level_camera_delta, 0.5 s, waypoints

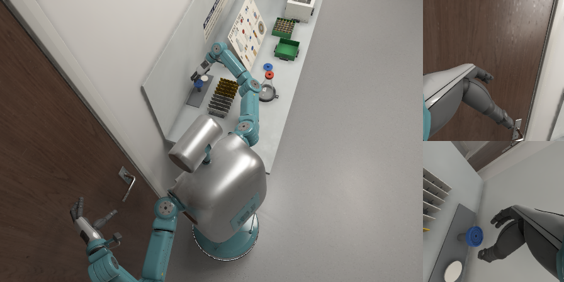R -131 1313 1090, -26 93 25, -74 -3 -67, 70, tips 15 4 124, 24 90 125, 6 90 125. L -431 934 228, 3 56 83, 90 34 -26, 96, tips 15 12 123, 21 -106 124, 4 -106 125. Base. Camera 2262, -4 89 45, 100 5 0

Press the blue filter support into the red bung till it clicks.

R487525499501494501499t500500500i500500500m500500500 L500500500 B500500500
